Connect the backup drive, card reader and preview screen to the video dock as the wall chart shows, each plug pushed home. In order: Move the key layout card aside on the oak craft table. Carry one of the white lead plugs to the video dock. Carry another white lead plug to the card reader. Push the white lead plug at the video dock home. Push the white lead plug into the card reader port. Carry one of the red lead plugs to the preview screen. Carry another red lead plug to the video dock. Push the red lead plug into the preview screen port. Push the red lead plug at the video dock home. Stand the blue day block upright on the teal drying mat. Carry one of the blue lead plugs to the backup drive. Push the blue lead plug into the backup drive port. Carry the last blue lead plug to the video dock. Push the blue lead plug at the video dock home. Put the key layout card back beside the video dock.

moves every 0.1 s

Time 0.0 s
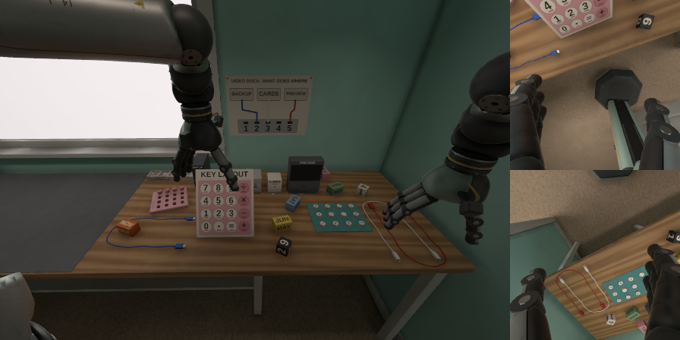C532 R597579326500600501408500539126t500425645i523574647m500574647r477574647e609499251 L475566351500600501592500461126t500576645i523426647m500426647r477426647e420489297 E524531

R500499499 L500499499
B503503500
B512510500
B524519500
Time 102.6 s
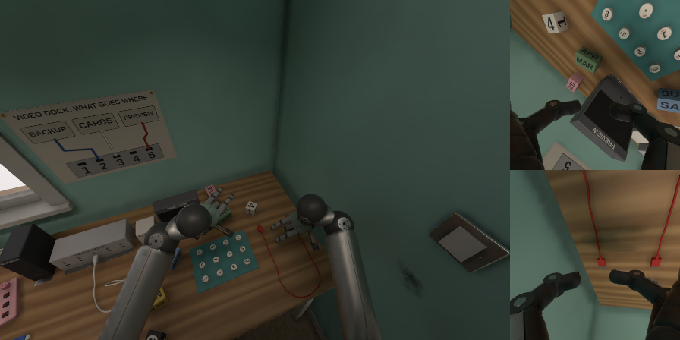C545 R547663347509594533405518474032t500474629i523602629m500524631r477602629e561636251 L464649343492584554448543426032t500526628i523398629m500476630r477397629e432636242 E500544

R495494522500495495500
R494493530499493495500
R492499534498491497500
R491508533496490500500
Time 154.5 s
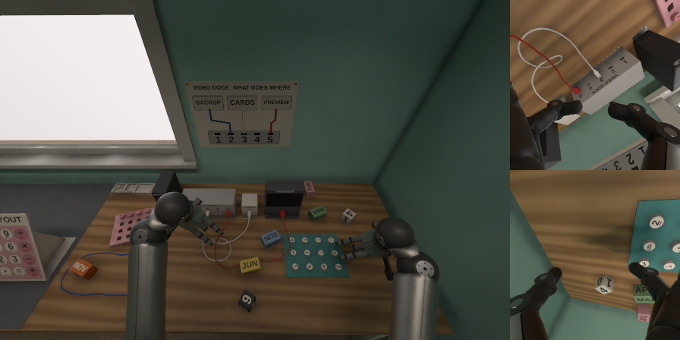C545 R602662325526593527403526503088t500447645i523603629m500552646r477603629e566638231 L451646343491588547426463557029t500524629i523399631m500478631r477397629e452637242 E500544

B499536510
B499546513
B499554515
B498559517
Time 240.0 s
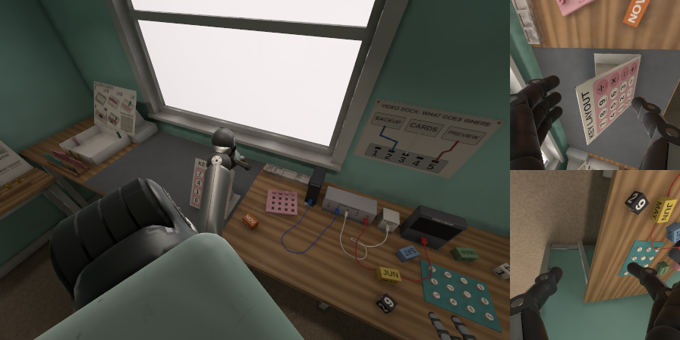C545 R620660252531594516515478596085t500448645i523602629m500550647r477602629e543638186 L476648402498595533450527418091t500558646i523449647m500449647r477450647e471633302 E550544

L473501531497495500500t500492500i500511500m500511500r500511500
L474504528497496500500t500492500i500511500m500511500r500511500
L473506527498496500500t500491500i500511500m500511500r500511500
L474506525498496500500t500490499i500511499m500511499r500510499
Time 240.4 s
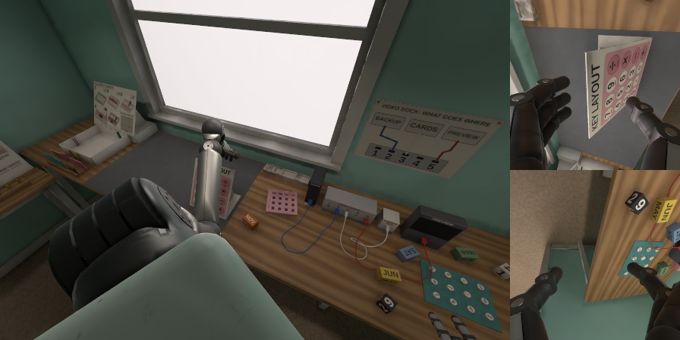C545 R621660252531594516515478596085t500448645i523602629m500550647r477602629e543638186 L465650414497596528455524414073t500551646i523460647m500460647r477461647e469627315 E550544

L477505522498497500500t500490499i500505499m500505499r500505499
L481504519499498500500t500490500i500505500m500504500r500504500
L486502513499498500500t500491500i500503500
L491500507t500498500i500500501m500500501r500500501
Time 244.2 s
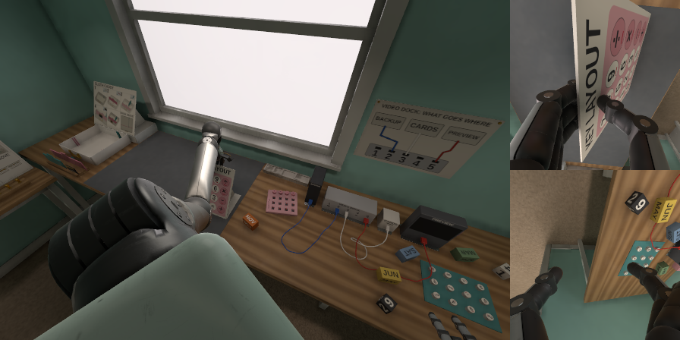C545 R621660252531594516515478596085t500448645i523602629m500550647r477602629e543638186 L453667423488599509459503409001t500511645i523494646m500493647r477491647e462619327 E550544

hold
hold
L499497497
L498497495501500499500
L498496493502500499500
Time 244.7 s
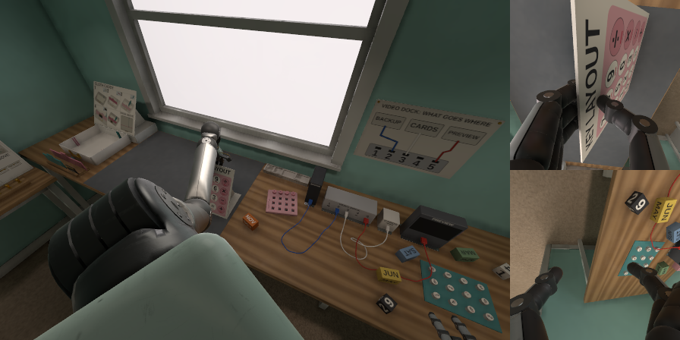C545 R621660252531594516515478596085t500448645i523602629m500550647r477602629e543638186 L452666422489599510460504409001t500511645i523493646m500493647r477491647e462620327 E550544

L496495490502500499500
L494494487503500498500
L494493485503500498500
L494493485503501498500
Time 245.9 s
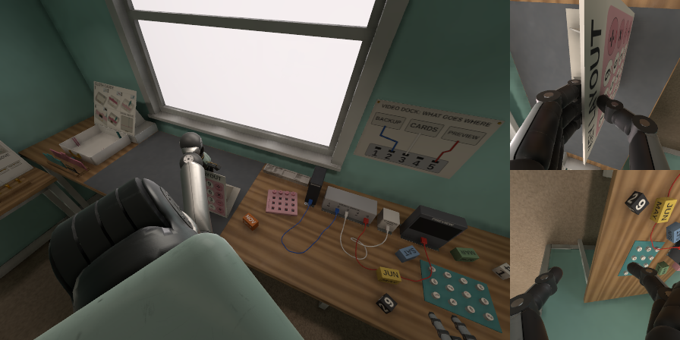C545 R621660252531594516515478596085t500448645i523602629m500550647r477602629e544638186 L445659406498596527460524412000t500511645i523494646m500493646r477492647e468631307 E550544

L497482493504499499500
L498479495504499499500
L499477496504500498500
L500475498504500498500
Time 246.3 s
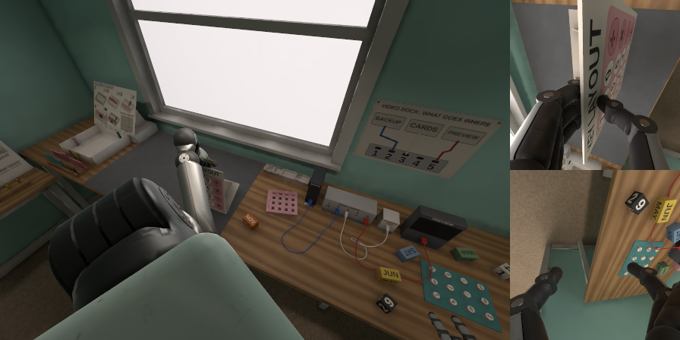C545 R621660252531594516515478596085t500448645i523602629m500550647r477602629e544638186 L445650405500594533461531413000t500511645i523494646m500493646r477492647e472631307 E550544

L501476497504500498500
L506479495503500498500
L512483492503500499500
L518488489502500499500
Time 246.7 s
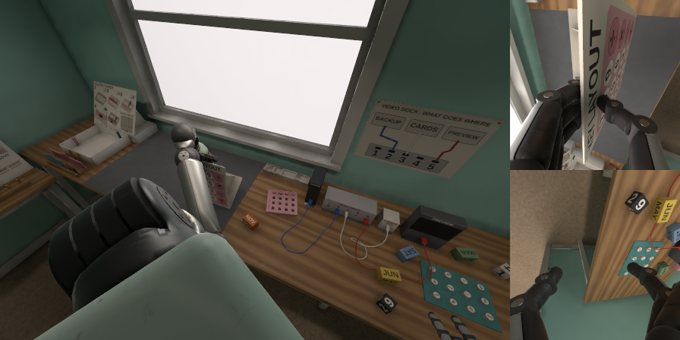C545 R621660252531594516515478596085t500448645i523602629m500550647r477602629e544638186 L449642403502593538462536415000t500511645i523494646m500493646r477492647e476631307 E550544

L523492486
L527496484
L530497482501500500500
L531497482
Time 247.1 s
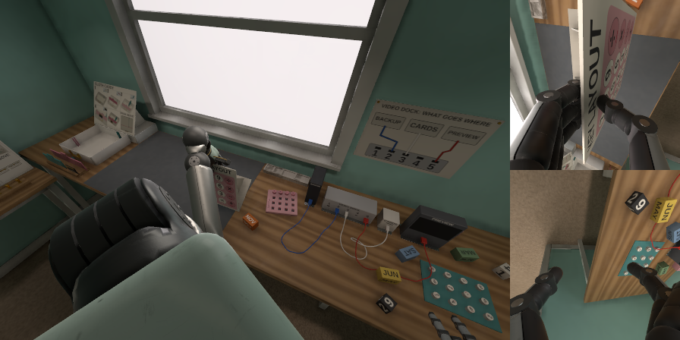C545 R621660252531594516515478596085t500448645i523602629m500550647r477602629e544638186 L461641397502592539462536415000t500511645i523494646m500493646r477492647e478634300 E550544

L531498482
L530498483
L531498482
L530497483501500499500
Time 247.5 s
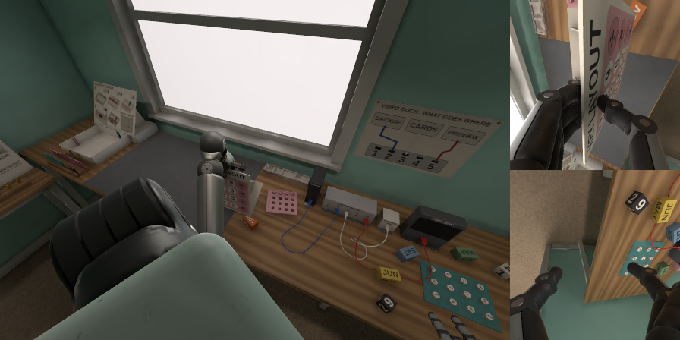C545 R621660252531594516515478596085t500448645i523602629m500550647r477602629e543638187 L475641390502592539462537415000t500511645i523494646m500493646r477492647e476636292 E550544

L529497483
L527498484
L522498487500501499500
L516498490
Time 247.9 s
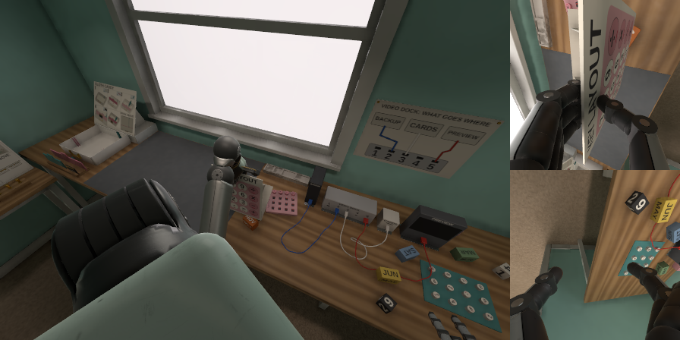C545 R621660252531594516515478596085t500448645i523602629m500550647r477602629e543638187 L485640385502592540462537415000t500511645i523494646m500493646r477492647e473637287 E550544

L510499493500500499500
L504499496
hold
hold
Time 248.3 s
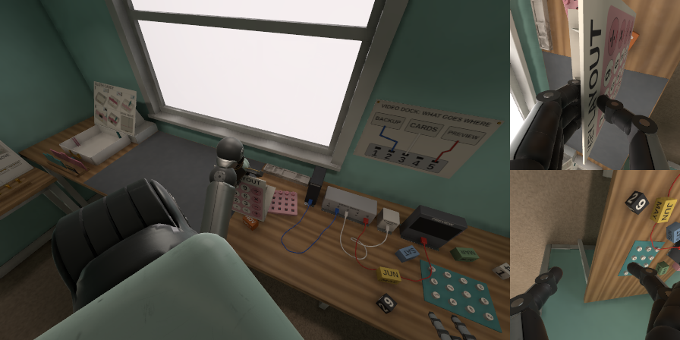C545 R621660252531594516515478596085t500448645i523602629m500550647r477602629e543638187 L488640383503592539462537415000t500511645i523494646m500493646r477492647e473637286 E550544

hold
B501496500
B503488500
B505479500
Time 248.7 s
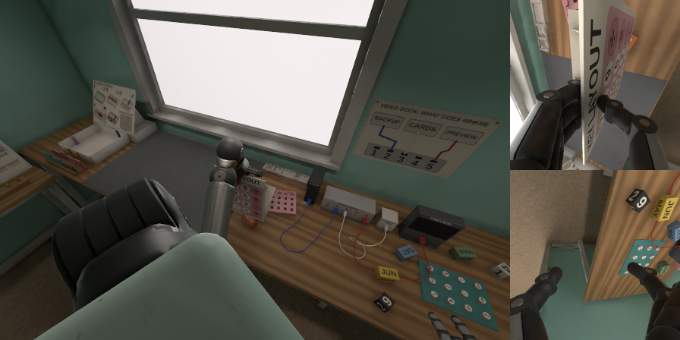C545 R621660252532593516515478596085t500448645i523602629m500550647r477602629e545638186 L488641383503592539462537415000t500511645i523494646m500493646r477492647e475637285 E550544

B506471500
B508463500
B509456500
B511449499
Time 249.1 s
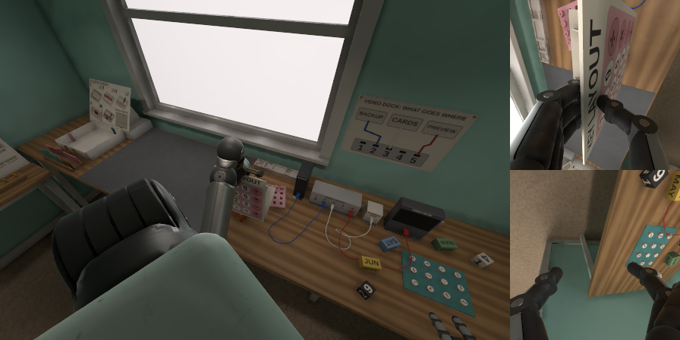C545 R621660252531594516515478596085t500448645i523602629m500550647r477602629e542638188 L488640383503592539462537415000t500511645i523494646m500493646r477492647e471637287 E550544

B512445499
B513440500
B514436500
B515434500
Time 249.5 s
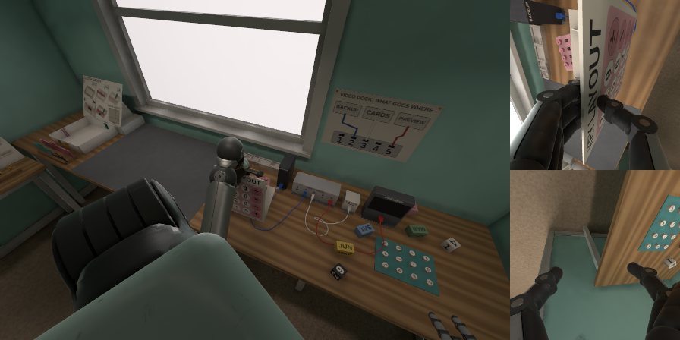C545 R621660252531594516515478596085t500448645i523602629m500550647r477602629e541638189 L488640383503592539462537415000t500511645i523494646m500493646r477492647e470637288 E550544

B515433499
B515432499
B514434500
B514435500
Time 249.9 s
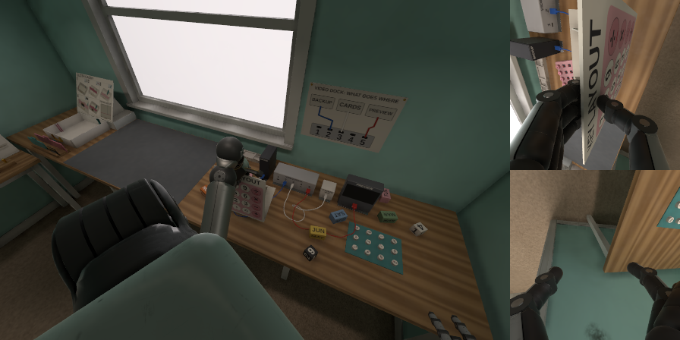C545 R620661252531594516515478596085t500448645i523602629m500550647r477602629e540638189 L487640383503592539462537415000t500511645i523494646m500493646r477492647e470637289 E550544

B513439500
B512443499
L499499500t500494498m500503500r500505498 B511448500
B510454500
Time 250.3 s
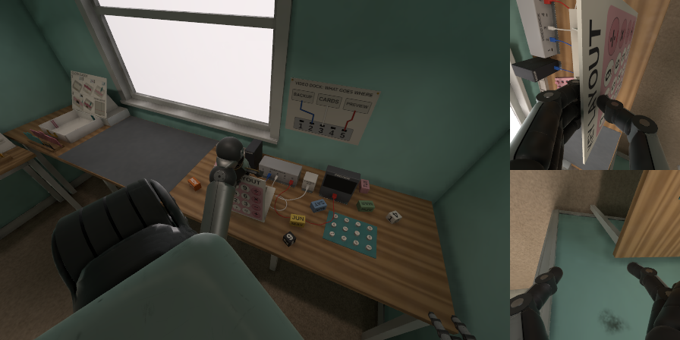C545 R620661252531594516515478596085t500448645i523602629m500550647r477602629e541638189 L487640383503592540462537415000t500511645i523494646m500493647r477493647e470637288 E550544

B509459500
B507468499
B506475500
B504484500
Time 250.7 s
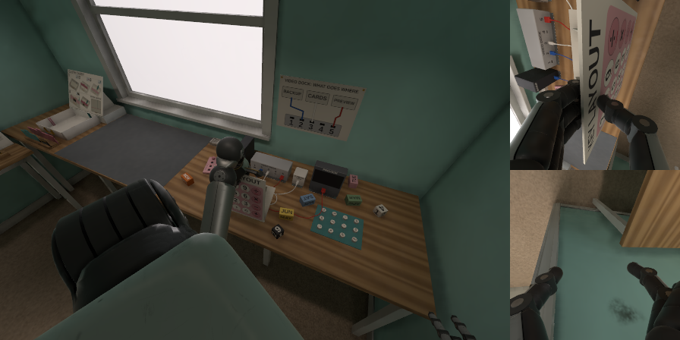C545 R620661252531594517515478596085t500448645i523602629m500550647r477602629e542638187 L487640384502592540462538415000t500511645i523494646m500493647r477493647e472637287 E550544

B501492500
hold
hold
hold
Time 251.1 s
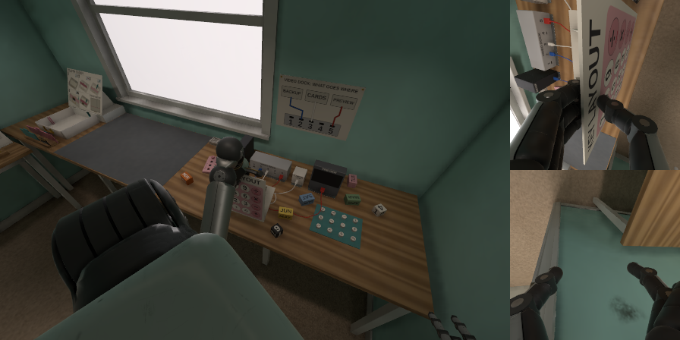C545 R621660252531594516515478596085t500448645i523602629m500550647r477602629e544638186 L488640383503592539462537415000t500511645i523494646m500493647r477493647e474637286 E550544

hold
hold
hold
hold
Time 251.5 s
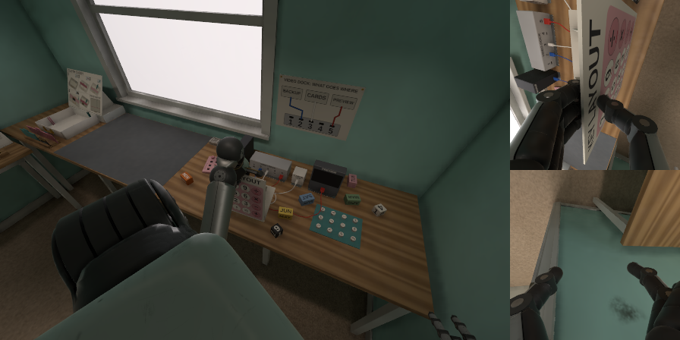C545 R620661252531594516515478596085t500448645i523602629m500550647r477602629e543638187 L487640383503592539462537415000t500511645i523494646m500493647r477493647e473637287 E550544

hold
L497502497
L495507495
L493512493
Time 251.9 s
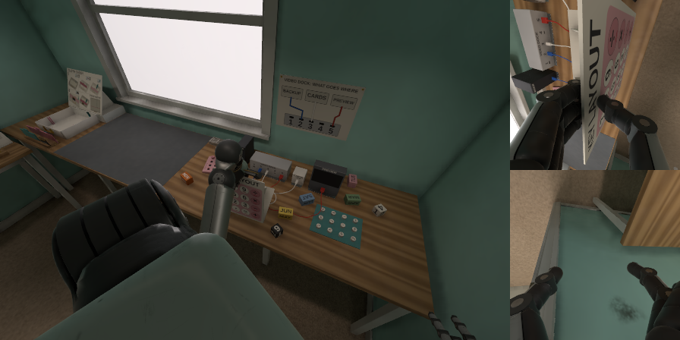C545 R621660252531594516515478596085t500448645i523602629m500550647r477602629e543638186 L486643382503592539462537415000t500511645i523494646m500493647r477493647e473637284 E550544

L491516491
L489519489
L488520489
L488520490
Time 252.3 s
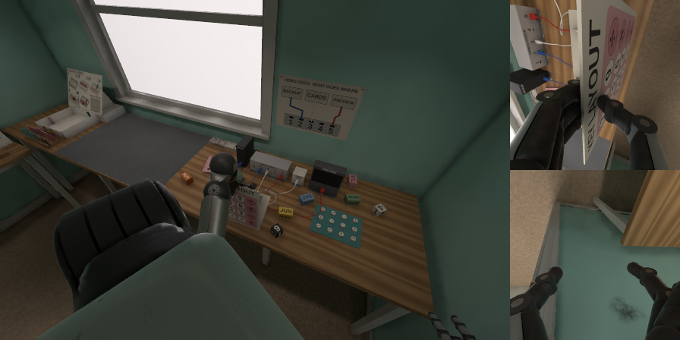C545 R621660252531594516515478596085t500448645i523602629m500550647r477602629e543638187 L482652378503592539462537415000t500511645i523494646m500493647r477493647e473638276 E550544

L489518491
L493515494
L496512498500500501500
L499509501499500501500t500493497i500503499m500503498r500504498
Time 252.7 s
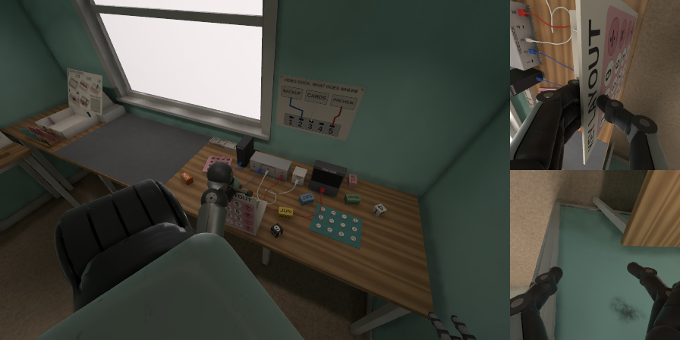C545 R621660252531594516515478596085t500448645i523602629m500550647r477602629e543638187 L479659377502592539462537415000t500511645i523494646m500493647r477493647e472638270 E550544

L501507504498500501500
L504504508498500501500
L505502511497500501500
L507501513496500502500
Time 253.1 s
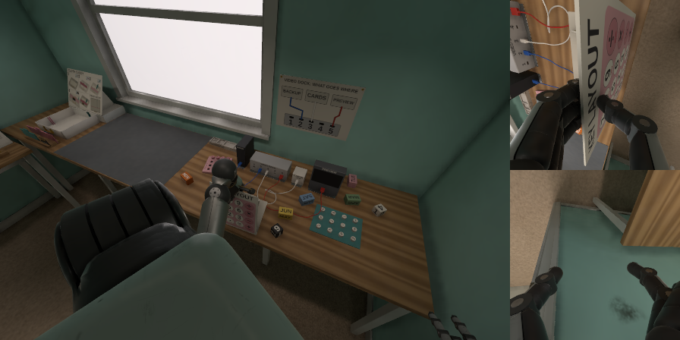C545 R621660252531594516515478596085t500448645i523602629m500550647r477602629e544638187 L481661381500594535461532414000t500511645i523493646m500493647r477493646e470638275 E550544

L507501514496500502500
L507502515495500502500
L507503514495500502500
L507504514496500502500
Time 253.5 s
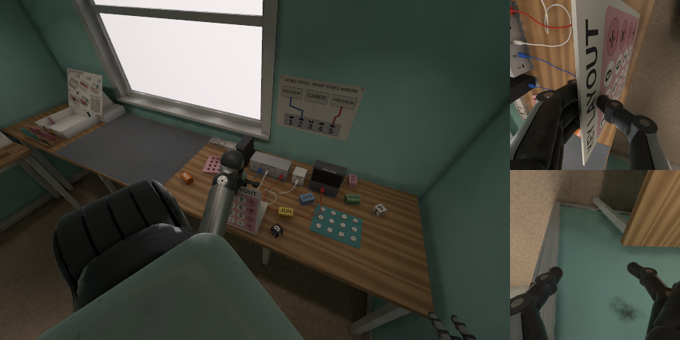C545 R621660252531594516515478596085t500448645i523602629m500550647r477602629e543638187 L484662388497596528460524412000t500510644i523493646m500493647r477492646e468637287 E550544

L507504514496500501500
L508505514496500501500
L507505513496500502500
L506506512496500502500
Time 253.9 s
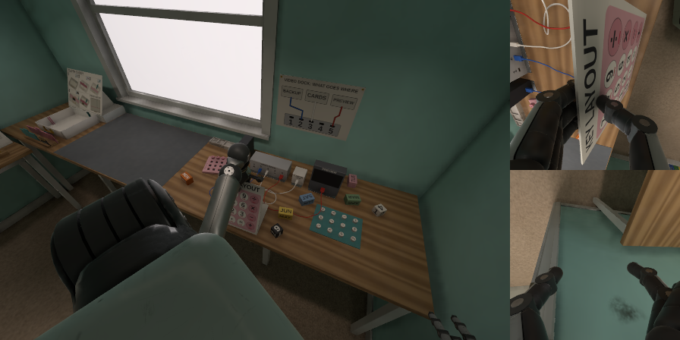C545 R621660252531594516515478596085t500448645i523602629m500550647r477602629e543638187 L487664394494598521460517410000t500510644i523493647m500492647r477492647e469635297 E550544

L506506512496500502500
L506506511496500502500t500495498i500505498m500505498
L506506511497500501500
L504503513498500501500
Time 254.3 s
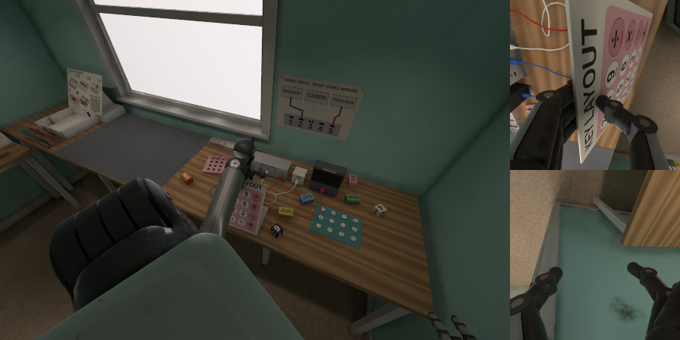C545 R620660252531594516515478596085t500448645i523602629m500550647r477602629e543638186 L489667400492598516460511409000t500510644i523493647m500492647r477491647e470632305 E550544

L504501514
L503499516499500500500
L502499516
L502500517
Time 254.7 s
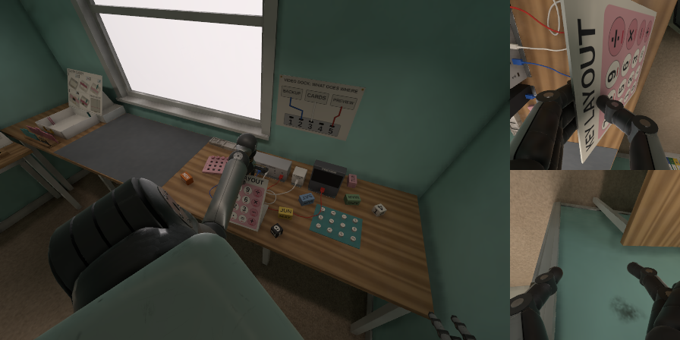C545 R620660252531594516515478596085t500448645i523602629m500550647r477602629e543638187 L490667407491599513460509409001t500511644i523493647m500492647r477492647e472629314 E550544

L502500518500501500500
L501501517
L501502518500500501500
L501502518
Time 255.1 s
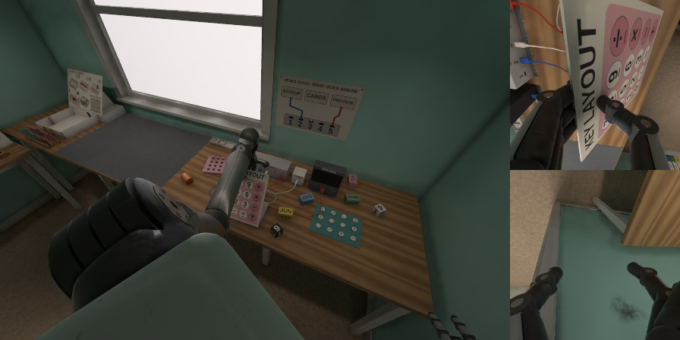C545 R620661252531594516515478596085t500448645i523602629m500550647r477602629e543638187 L491666415490599512459507409001t500511644i523493646m500492647r477491647e474624322 E550544

L501503518500500500500
L501504518
L501505518
L502503518501501500500
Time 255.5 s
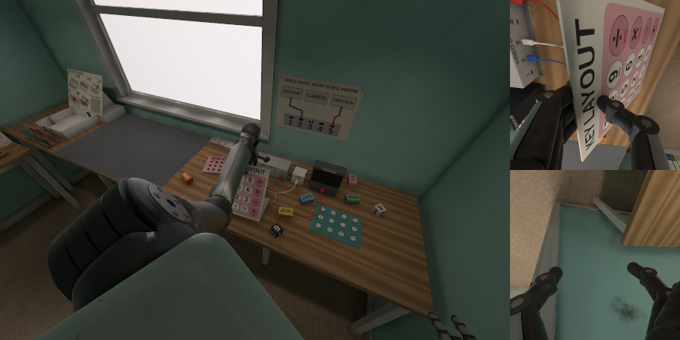C545 R620661252531594516515478596085t500448645i523602629m500550647r477602629e543638187 L493666423490599510460505409001t500511644i523493646m500492647r477492647e475619329 E550544

L501503517
L500504513501500500500
L500500508501500500500t500495499i500503499r500506497
L499501502
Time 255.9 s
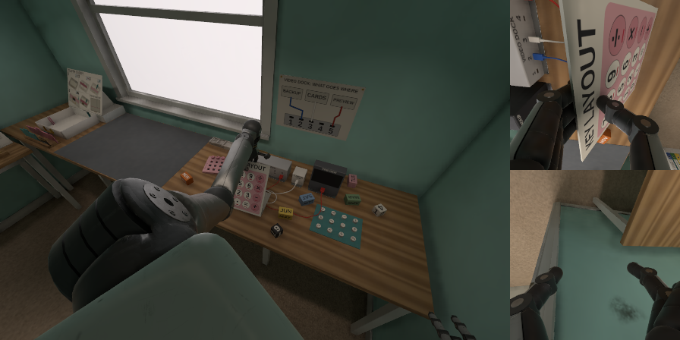C545 R620660252531594516515478596085t500448645i523602629m500550647r477602629e543638187 L493667427489599510459505409000t500511644i523494646m500493647r477492647e477614334 E550544

hold
hold
L500501500
hold
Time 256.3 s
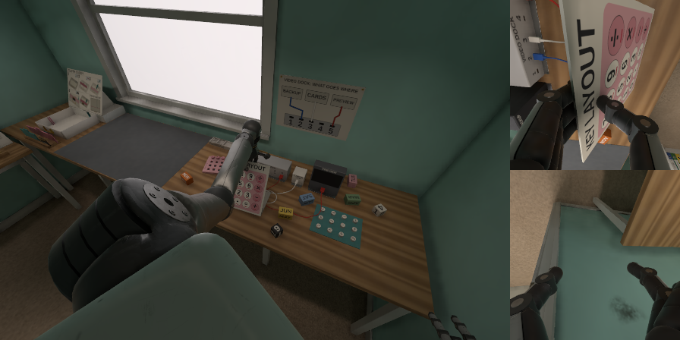C545 R620660252531594516515478596085t500448645i523602629m500550647r477602629e543638187 L493667427489599510459505409000t500511644i523494647m500493647r477492646e477614334 E550544

Lt500496499m500504498r500504498
L499500498500500500500t500499500i500501500m500501500r500501500
L499498498t500501500i500499500m500499500r500499500
L499497497
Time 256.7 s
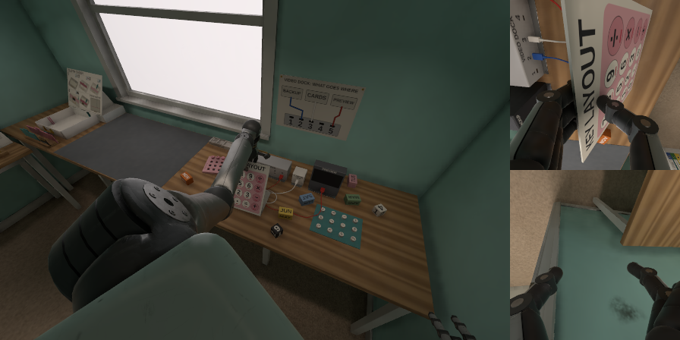C545 R620660252531594516515478596085t500448645i523602629m500550647r477602629e543638186 L493667427489599510459505409002t500511644i523492647m500491647r477491647e477614334 E550544

L498497496t500501500m500499500r500499500
L498497495t500502500i500499499
L499497495t500504500i500497499m500497499r500497499
Lt500509500i500490499m500492499r500493499
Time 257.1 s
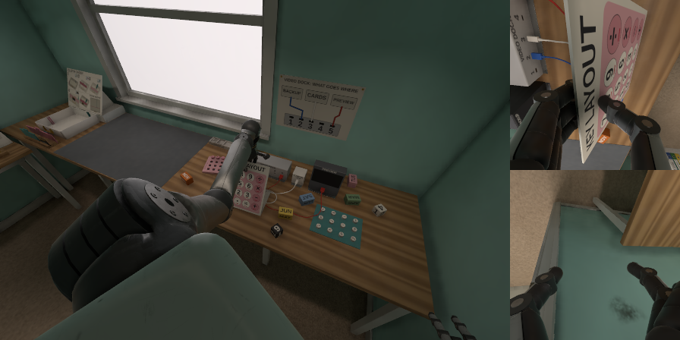C545 R620660252531594516515478596085t500448645i523602629m500550647r477602629e543638186 L492666426489599510459505409006t500514644i523490646m500490647r477489646e476615332 E550544

Lt500512501i500487500m500489500r500490500
Lt500513500i500486500m500487500r500488500
Lt500513501i500488501m500487501r500487501
Lt500509500i500492500m500491500
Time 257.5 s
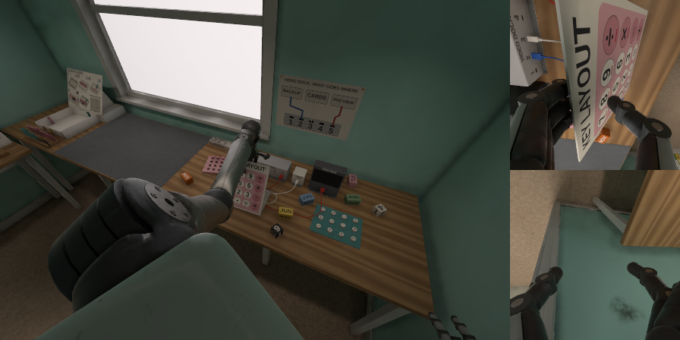C545 R620660252531594516515478596085t500448645i523602629m500550647r477602629e543638186 L492666426489599510459505409030t500525645i523477646m500478647r477478647e476615332 E550544

Lt500504500r500494500
L500498499t500501500i500499500m500499500r500499500
L500496500501500500500t500502500i500496500m500496500r500497500
L501492502502500499500t500506500i500493500m500493500r500494500
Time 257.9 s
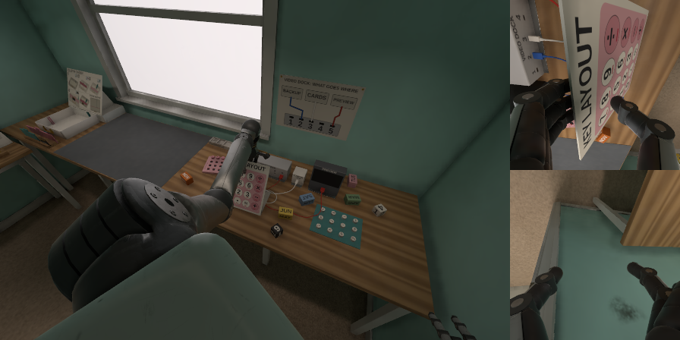C545 R620660252531594516515478596085t500448645i523602629m500550647r477602629e543638186 L492666426489599511459505409039t500530645i523473646m500473647r477473647e476615332 E550544

L502487504503500499500t500509500i500490500m500490500r500490500
L504482506503501498500t500509500i500491500m500491500r500491500
L506476507503501498500
L508471508503500498500i500497500m500497500
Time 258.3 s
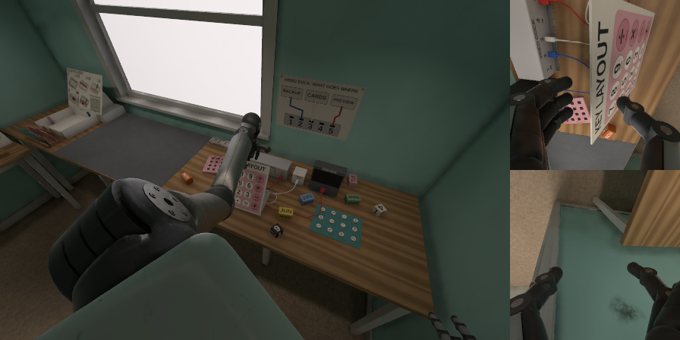C545 R620660252531594516515478596085t500448645i523602629m500550647r477602629e543638186 L494659429492599515459510410057t500538645i523463646m500463647r477463647e477614334 E550544

L511466508501501497500
L514463506499501497500
L514465504497501498500
L514468503497501498500
